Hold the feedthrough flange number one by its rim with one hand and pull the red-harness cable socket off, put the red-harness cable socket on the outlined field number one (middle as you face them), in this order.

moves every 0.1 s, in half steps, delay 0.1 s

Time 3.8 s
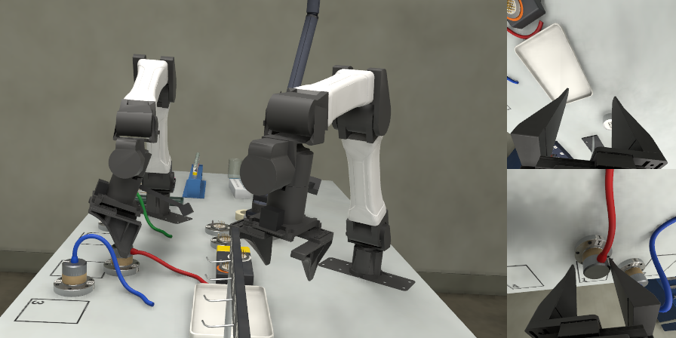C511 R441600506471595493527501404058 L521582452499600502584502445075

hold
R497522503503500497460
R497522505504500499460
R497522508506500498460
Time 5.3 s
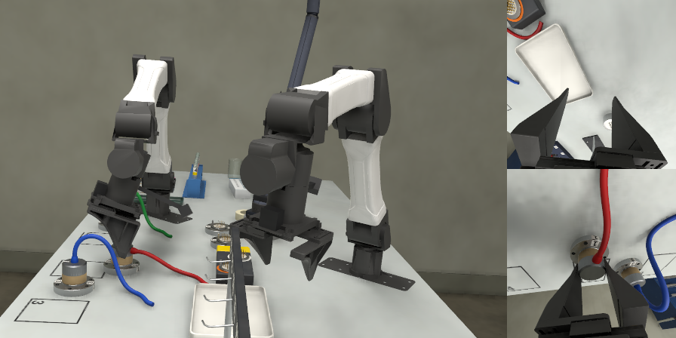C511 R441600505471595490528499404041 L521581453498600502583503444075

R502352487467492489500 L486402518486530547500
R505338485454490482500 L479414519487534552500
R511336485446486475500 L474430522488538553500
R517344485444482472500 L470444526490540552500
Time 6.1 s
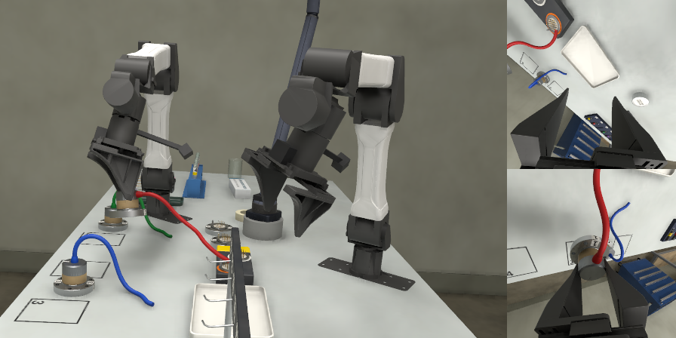C511 R443573507488593465533471410041 L516563459460592499559525423075

R533398477433474466500 L456456531485542559500
R533394474430474466500 L454456533485542559500
R532394472427474466500 L451458532483542560500
R532392472424472465500 L448460535483542560500
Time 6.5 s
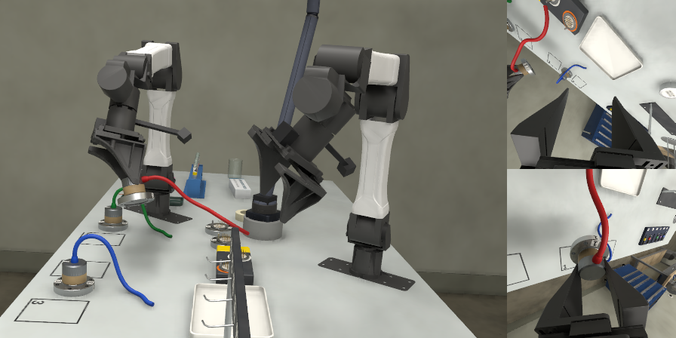C511 R445567509503587450534452419041 L512559463441581503540532414075

R533394474423472464500 L444460539483544560500
R534396475423472464500 L441460544483546560500
R534394478424472463500 L439460546483546560500
R535394480424472463500 L437462550483546560500
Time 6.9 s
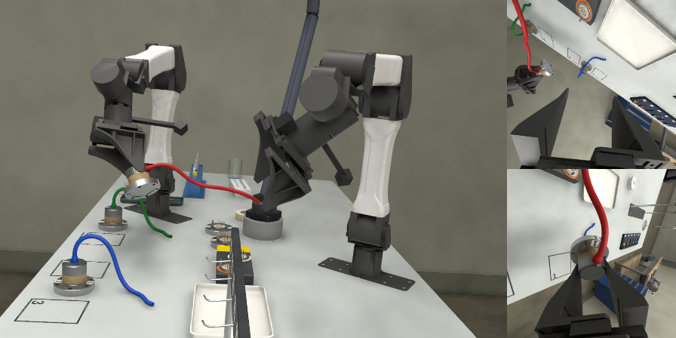C511 R447563510518574435531433432041 L506555469426566511517535408075

R534394481423472464500 L439464551483544560500
R533394487423472464500 L438464554482544561500
R535396491423470464500 L438462557485542561500
R533398495423470464500 L438462557488542562500
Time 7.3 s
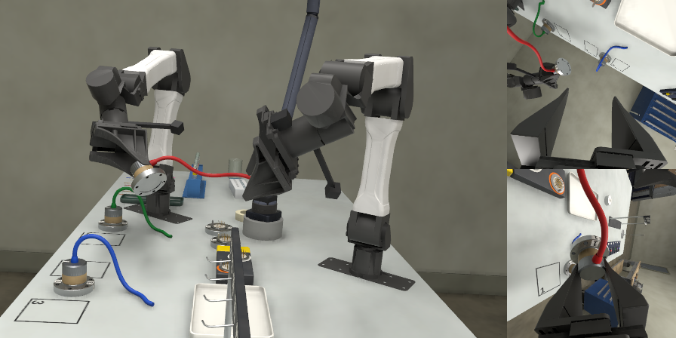C511 R450561510532557424525418449041 L499553475416550522494532406075

R532408493426470464500 L437462558489542560500
R532420493430470466500 L432464559488542562500
R537422497431470467500 L432466562486542560500
R543424497433470469500 L431468564486542560500
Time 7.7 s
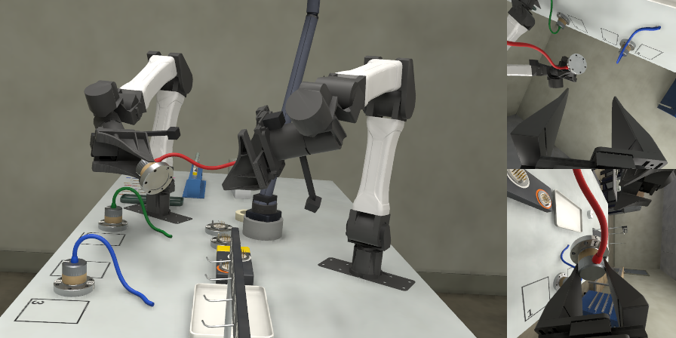C511 R453560510545536418515407467041 L492552482412531535472526408075

R543426497435472472500 L427476562489540557500
R541430498438474475500 L426486558492538552500
R539426495442480479500 L427490553493534546500
R537422491446486484500 L432486550490528540500
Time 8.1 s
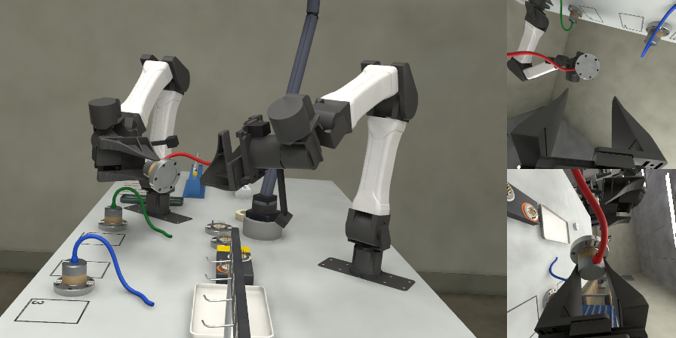C511 R456559508554516417504401483041 L482553490414514549453516413075

R538412488448488490500 L438484539491520535500
R533404487454492496500 L453482531493514528500
R525410489460494497500 L468482521494508521500
hold
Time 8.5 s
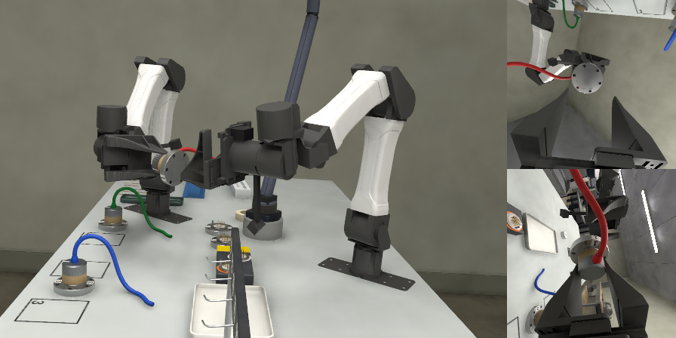C511 R461555507558502419499400497041 L474552496418504557444507418075

hold
hold
hold
hold
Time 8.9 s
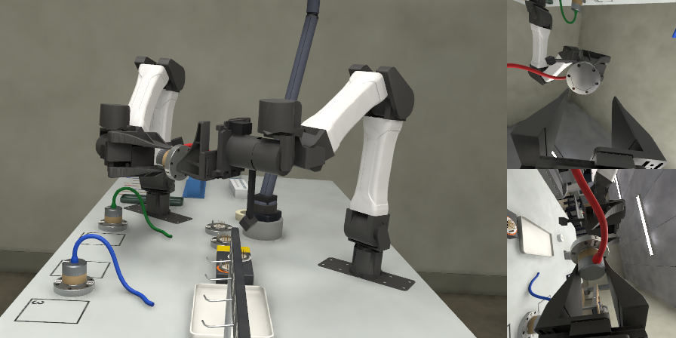C511 R462553507559500419499400500041 L473549496418500557443501418075

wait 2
L496488514501502502500
L493462522500500503500
L485448532500500506500
L481438538498500507500
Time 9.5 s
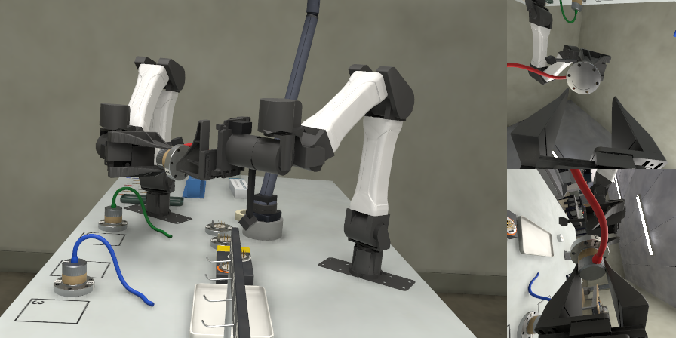C511 R462553507559499419499400500041 L473549497418500557443501418075

L475426541496500511500
L468426539496498514500
L459446536499498508500
L455472534503496503500
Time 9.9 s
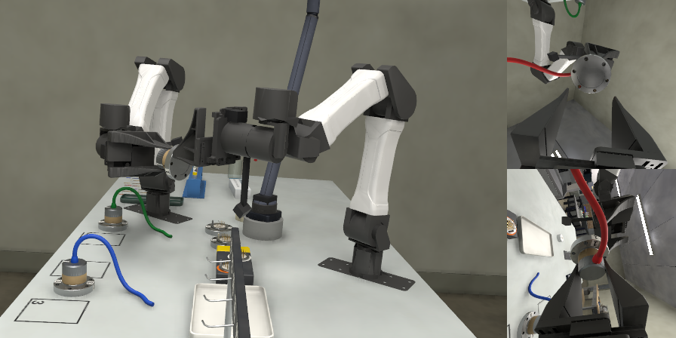C511 R462553507559499419499400500041 L470543502419498559441499419075

L456502531
L457530527502494499500
L463552519
L472564511
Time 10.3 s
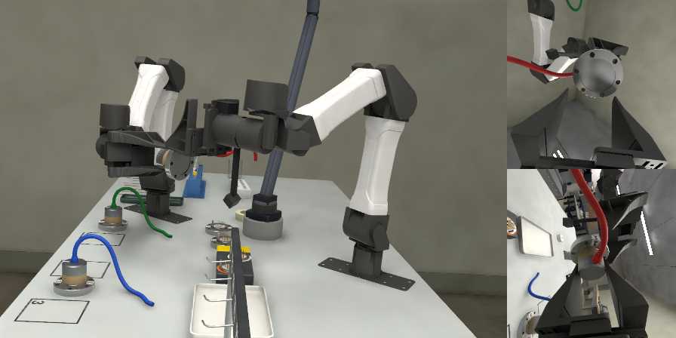C511 R462553507559499419499400500041 L466541508420497560440498420075

L483568505
L490562501500496500500
L492546499
L492534499
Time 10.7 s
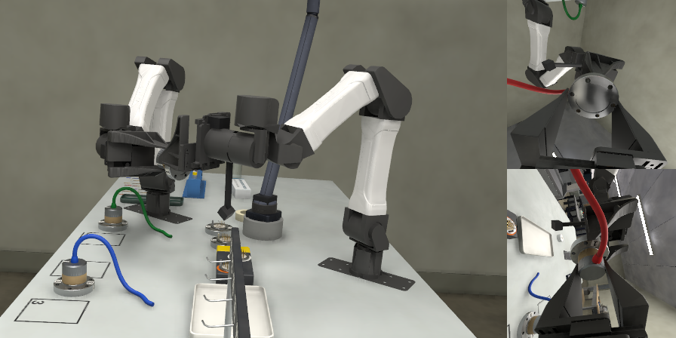C511 R462553507559499419499400500041 L463549510419498558442502419075

hold
L494516500
hold
L496512501498498501460
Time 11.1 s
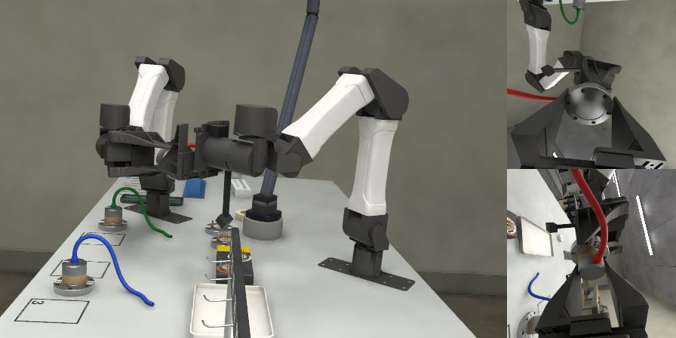C511 R462553507559499419499400500041 L462552509419498558442500419075

L496514501500498500460
L496516501500498500460
L496516501500498500490
L496516501500498500490
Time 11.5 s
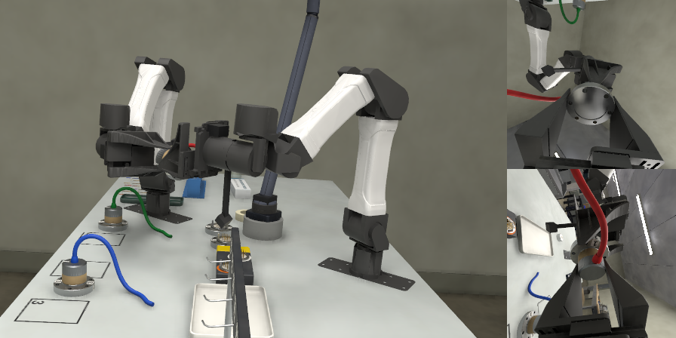C511 R462553507559499419499400500041 L462551509419497558442500419069

L496516501502498499490
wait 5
R479458492484510500500 L501498480498494504500
R454470490490518501500 L508482461497488508500
R433472487490526501500 L516482443497484505500
R416470486490532501500 L521484433498482504500
R399470485487538501500 L529486421500478503500
R386468486487544501500 L533490410500474503500
R376468484487548501500 L537490403501472502500
R369468485487550501500 L540492398500470500500
R364466484487552501500 L542494394502470499500
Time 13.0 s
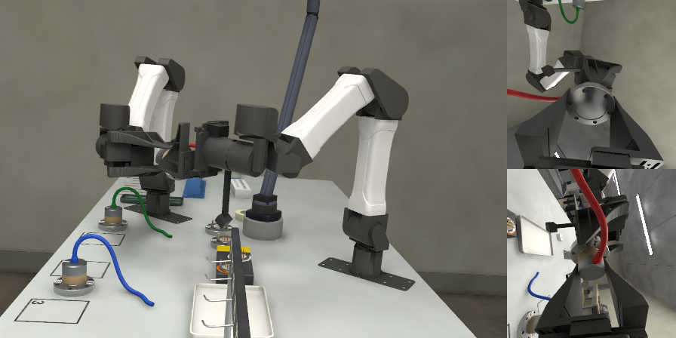C511 R460553506557500418499400500041 L463551508418497557443499418070

R364466484487552501500 L545494394
R373466486487550501500 L543494404502474499500
hold
hold
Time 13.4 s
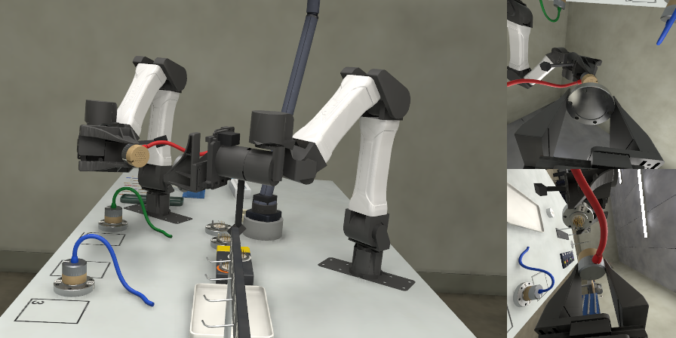C511 R443552504538498408500400502041 L467554492410499544456504410070

hold
hold
hold
hold
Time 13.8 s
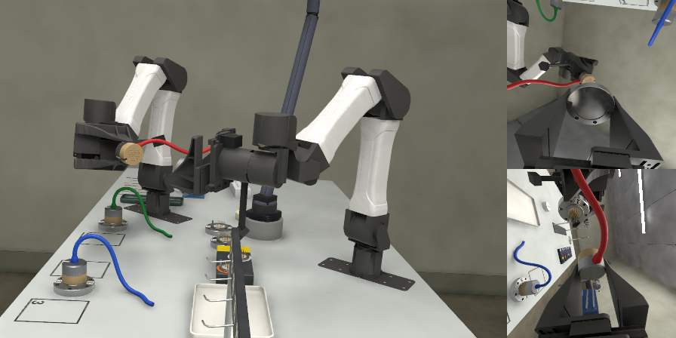C511 R442551503537498407500400503041 L468554492410500544456504410070

hold
hold
hold
hold
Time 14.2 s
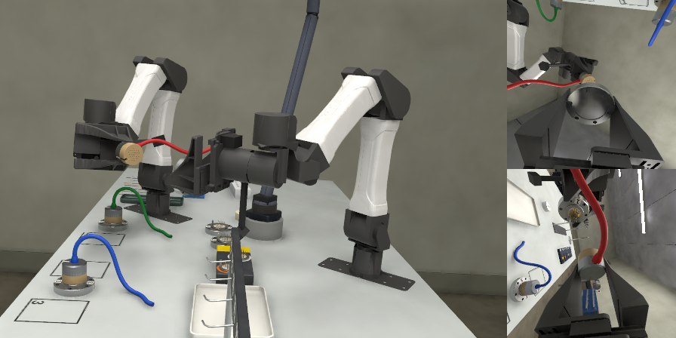C511 R442551503537498407500400503041 L468554492410500544456505410070

hold
hold
R495472507494498508500 L501466507492502512500
R489464509496494517500 L497460500491500514500
R485462516500490527500 L496460498489500515500
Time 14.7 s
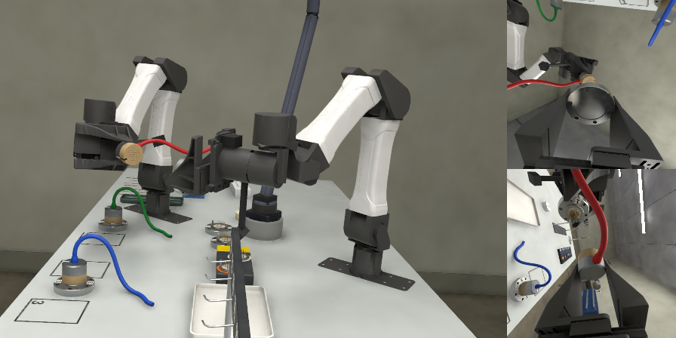C511 R442551503537498407500400503041 L468554492410500544456505410070

R482460522504488534500 L497458500
R480468528507484539500 L501458510489504515500
R486484536514482543500 L504456520488506516500
R492504542521478545500 L507454526488508516500
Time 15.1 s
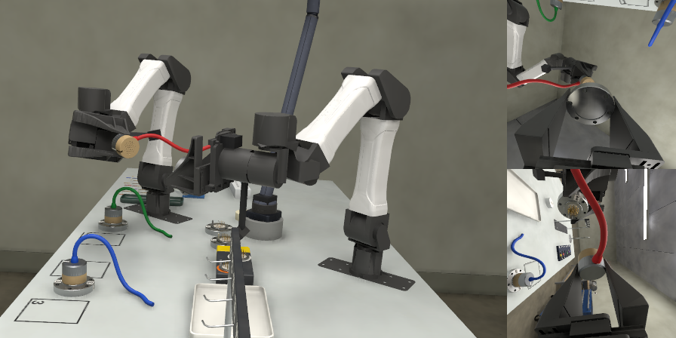C511 R440547505540502408512401502041 L468554492410500544457505410070

R494516545528478547500 L508452530489510518500
R494534542534478547500 L511452533489512518500
R493550541539478548500 L512450535487512519500
R497556542539476548500 L512452535487514519500
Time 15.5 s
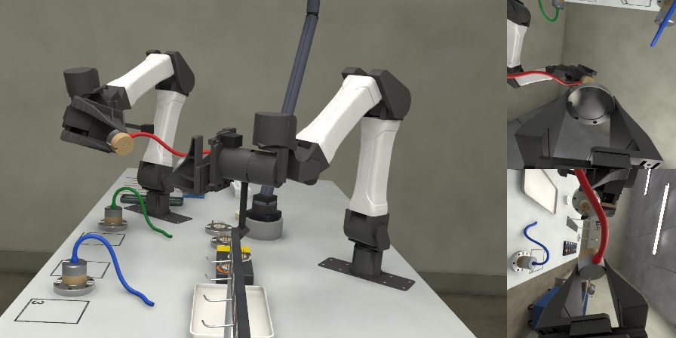C511 R437547508543519412532405495041 L468554493411499545455505411070

R497560542541476549500 L512452535486514518500
R497566542541476549500 L512452532486514518500
R497562542538476552500 L512454532486514518500
R499556538536474553500 L514456531486514518500
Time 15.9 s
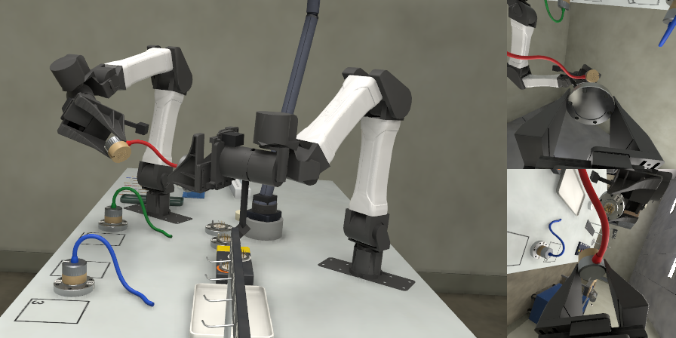C511 R436551511545540420551415486041 L469553496412498548452504412070

R496552535535474555500 L514458531486514518500
R492552531533474556500 L514458531486514518500
R487554528533476556500 L515458532486514518500
R484556525532476557500 L513458533486514518500
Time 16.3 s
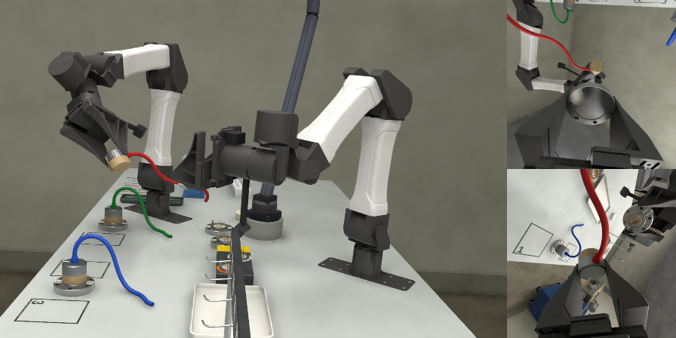C511 R437557515541560432570431482041 L469553498414498551448503414070

R480554520532476557500 L513458533486514518500
R476556516532476557500 L513458533488514516500
R471554510529476557500 L514458531489512518500
R467558502529476557500 L514460531489512518500
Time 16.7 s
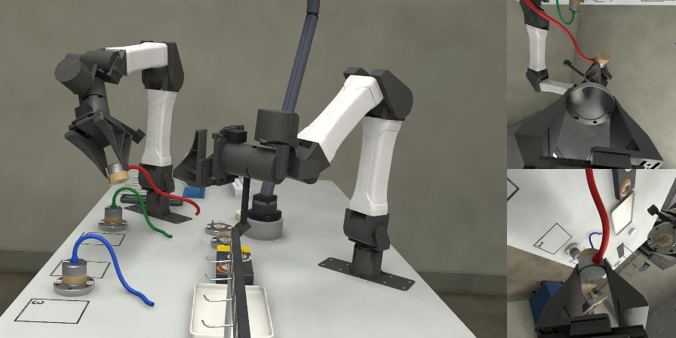C511 R436564517532577445586452482041 L470552500417497555445501417070

R462562496527478558500 L514460528
R457566479523478560500 L513460526
R451574466519478561500 L511460525
R446592460518480554500
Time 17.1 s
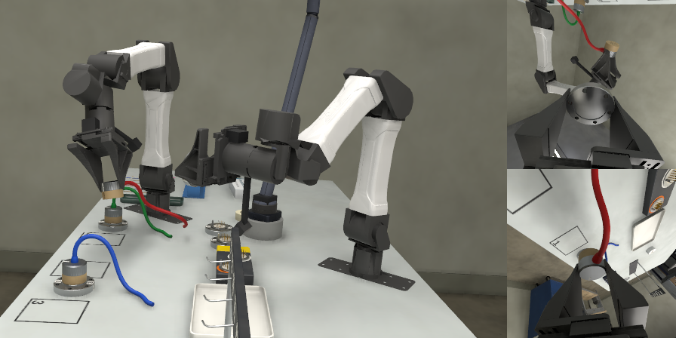C511 R433573517518589458596474487041 L471552502418497558442501418070

R440612457517484544500 L509462519489506515500
R439616449510488529500
R444616445503494516500
R450604443
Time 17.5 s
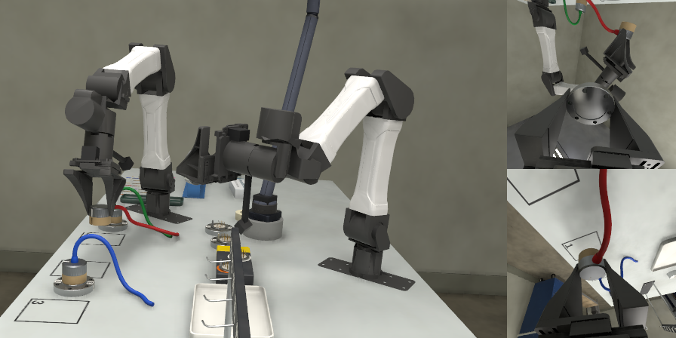C511 R428586513503595469600494493041 L472551503419496558442500419070

R455588443494498505500
R460580455495498504500
R471574470497498503500
R481562482
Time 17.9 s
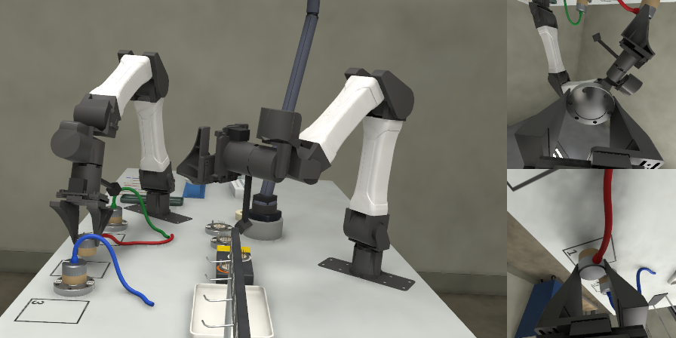C511 R422599507502596471600496494041 L472551503419496559441500419070

R486552491
hold
hold
hold
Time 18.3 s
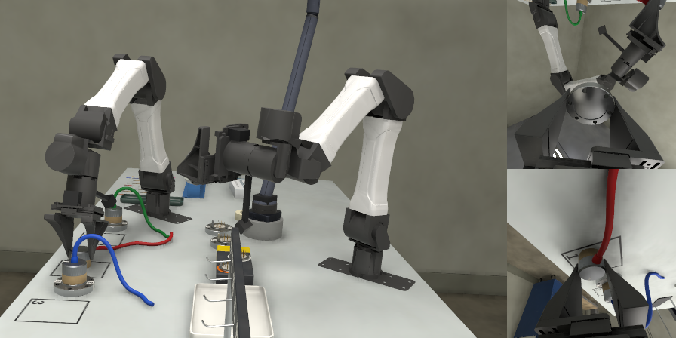C511 R421604505501595470600497494041 L472551503419496559441500419070

hold
R496512498500500500519
R499494498498500501500
R497466500496498501500
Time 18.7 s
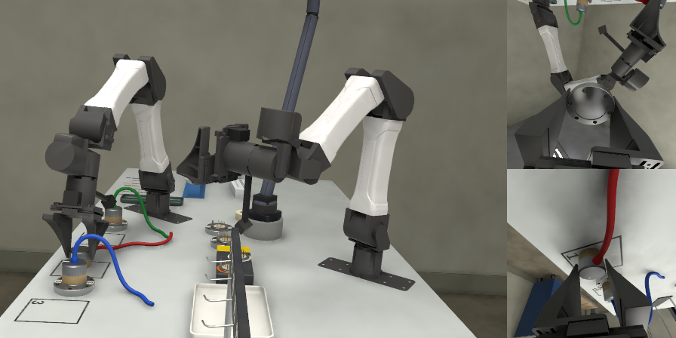C511 R421604505501595469600497494056 L472551503419496559441500419070

R493438504496498501500
R493408514
R495378518492500499508
R497354521485506489500
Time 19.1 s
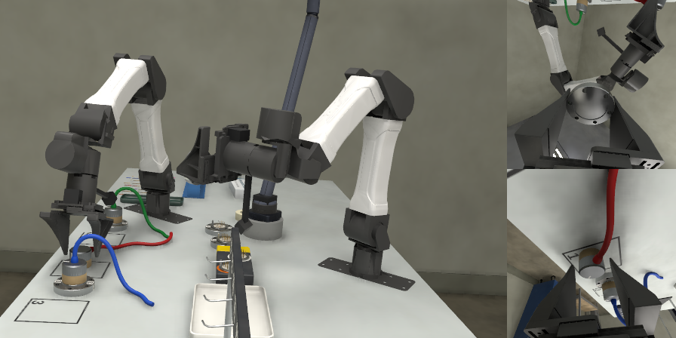C511 R421602506502596471600497494068 L472551503419496559441500419070

R505346527483512475507
R515358529484516461500
R526376530485518449500
R538396528484518442500
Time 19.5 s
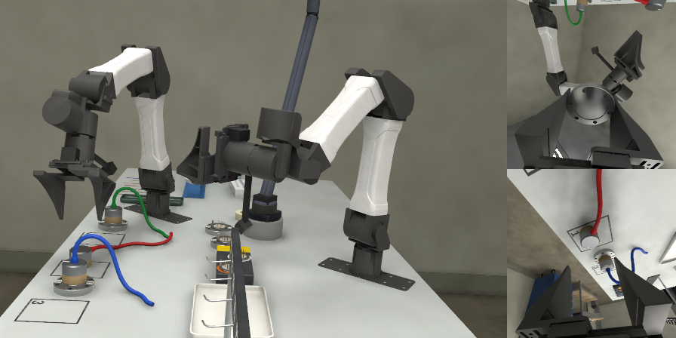C511 R420583508506592463599490491075 L472551503419496559441500419070

R547410523484518439500
R549424516481516436500
R548432506477516438500
R548436500474516437500
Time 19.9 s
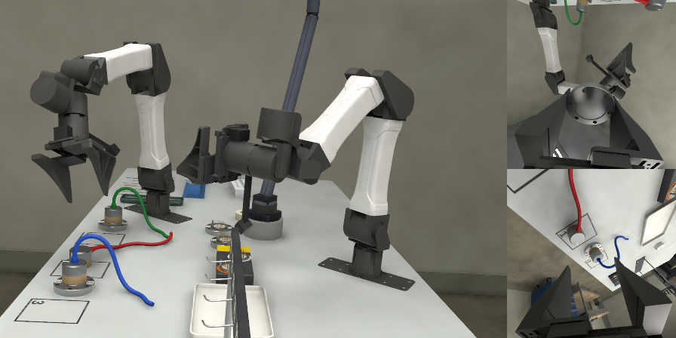C511 R424574510524587456593466484075 L472551503419496559441500419070

R549440502474516437500
R552442502476516436500
R553440496474516437500
R553438493471518437500
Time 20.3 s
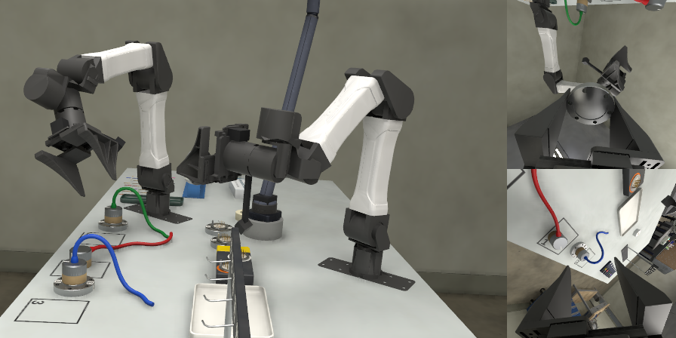C511 R429569511541574447580443482075 L472551503419496559441500419070

R553436491471518437500
R555434489471516437500
R555434486470516439500
R559436482470514439500
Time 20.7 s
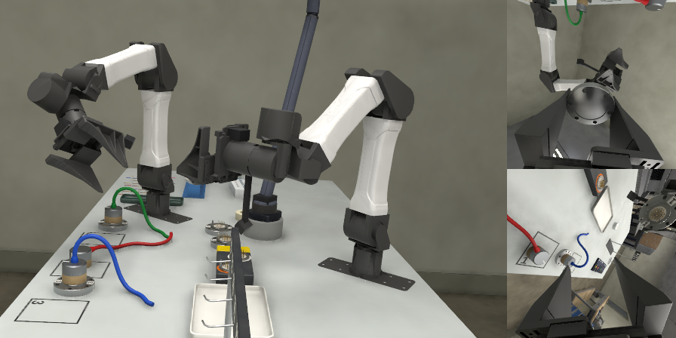C511 R436564512553557437561423482075 L472551503419496559441500419070

R563438484470514439500
R568438480471514440500
R573438473471514440500
R576448462473514442500
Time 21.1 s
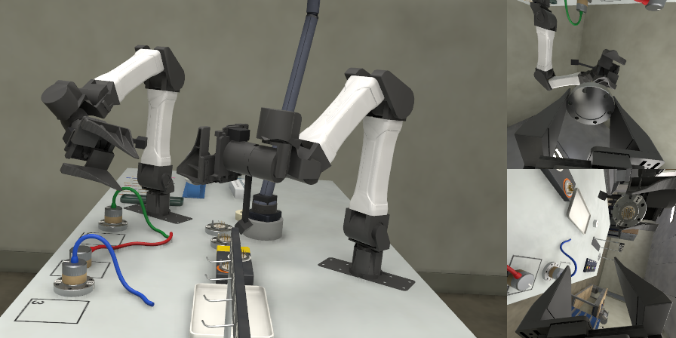C511 R443561511559537428537409484075 L472551503419496559441500419070

R575460452477516443500
R573462447476516446500
R569458442477518453500
R564450436475516463500
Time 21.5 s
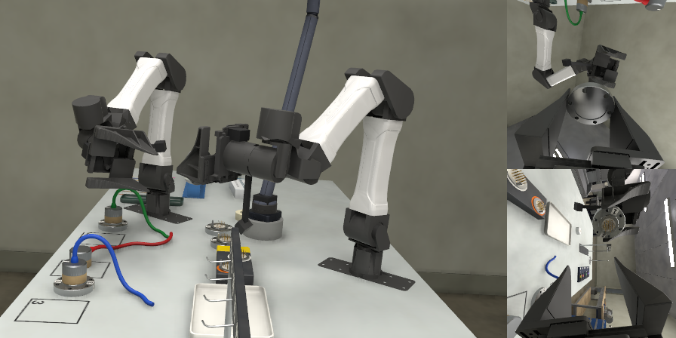C511 R455560507562517424514402489075 L472551503419496559441500419070

R555440438476514473500
R543440446477512483500
R528452456
R515466466
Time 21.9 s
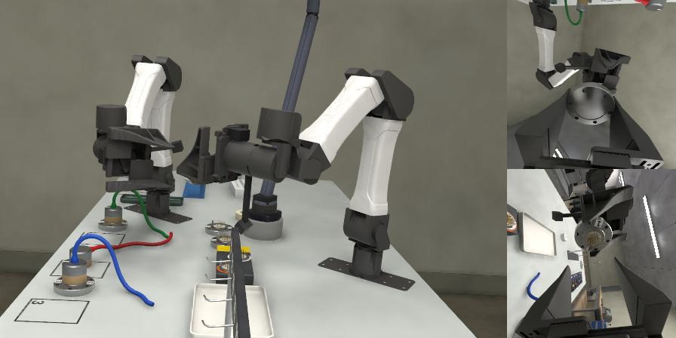C511 R464555500561504421502400496075 L472551503419496559441500419070

hold
hold
hold
R506496479502502499500
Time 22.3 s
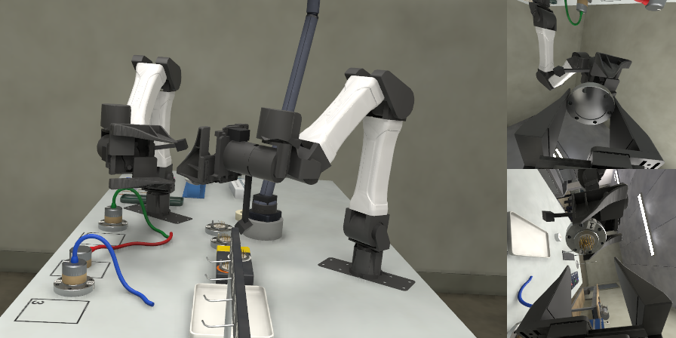C511 R465553498559501419500400499075 L472551503419496559441500419070

R512502471506502498500
R521506460506502500500
R527508452
R536510450505504503500
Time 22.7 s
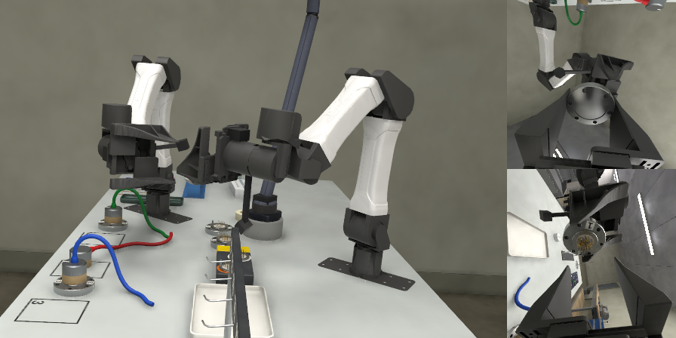C511 R466553496559501419500400499075 L472551503419496559441500419070

R541508456
R545496479498504501500
R546484504493504501500
R538480519
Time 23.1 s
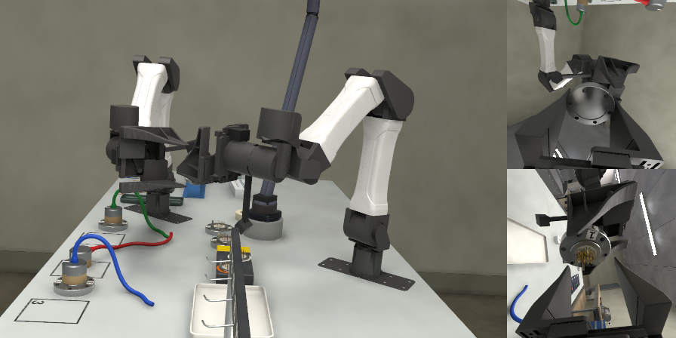C511 R472553492559502419500400497075 L472551503419496559441500419070

R529480527
R522478531
R515480526
R514480522
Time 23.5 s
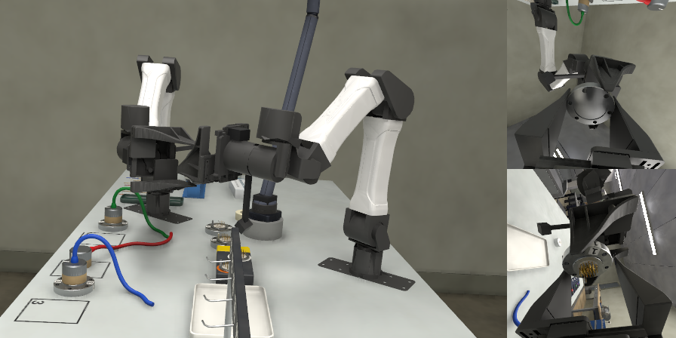C511 R476553494558502418501400498075 L472551504420496560440500420070

hold
hold
R510482515493498498460
R510482515493498498460
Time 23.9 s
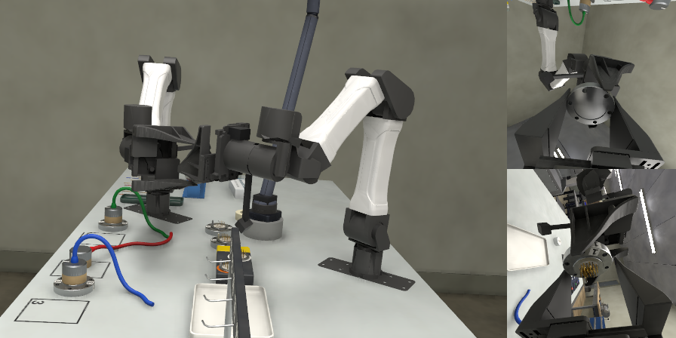C511 R476553495556502417501400498075 L472551504420496560440499420070

R510480515493498498460
R512478514492496499490
R512478514492496499490
R512478514492496499490
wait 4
R507484508494498500510
R502492506498500501500
R503498513500496503500
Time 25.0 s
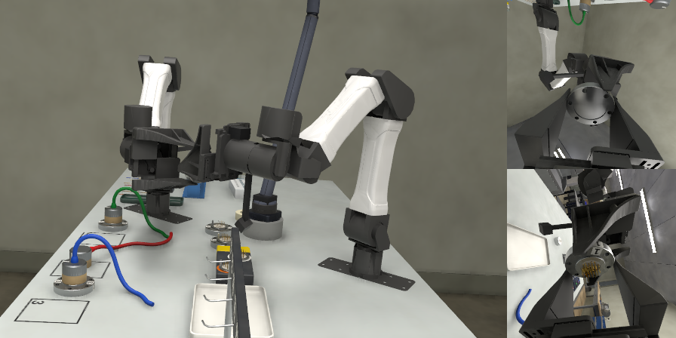C511 R476553495556503417501400497073 L472551504420496560440499420070

R504502526501494504500
R505502533501492504500
R502502538
R503504537503492503500
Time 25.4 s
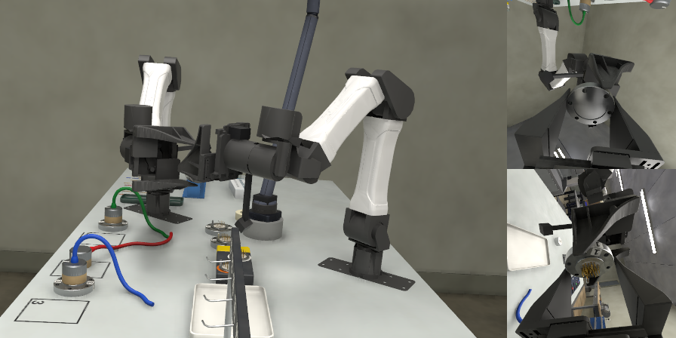C511 R476553495556503418501400498075 L472551504420496560440499420070

R502506530
hold
hold
hold
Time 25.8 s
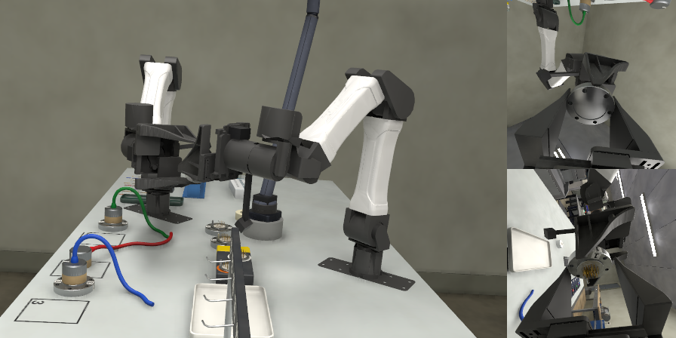C511 R477553499558503419502400497075 L472551504420496560440499420070

R498506513501498502460
R498504513501498502460
R498502513501498502490
R498502513501498502490
